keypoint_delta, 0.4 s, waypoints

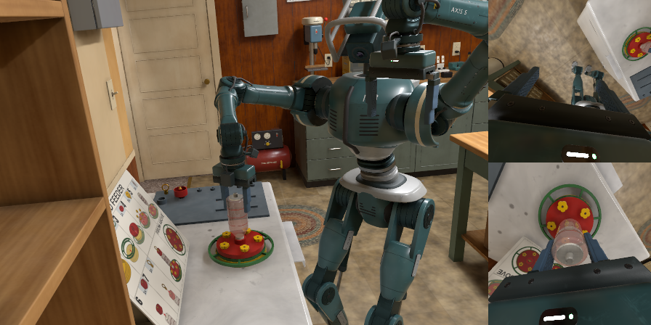R -62 501 1041, 0 100 -1, 88 0 -48, 54. L 291 209 799, 0 100 0, -67 0 74, 110. Base. Camera 653, -3 34 94, 100 8 0

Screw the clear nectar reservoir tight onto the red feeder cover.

R499500501490500505511500494 L500500500 B500500500
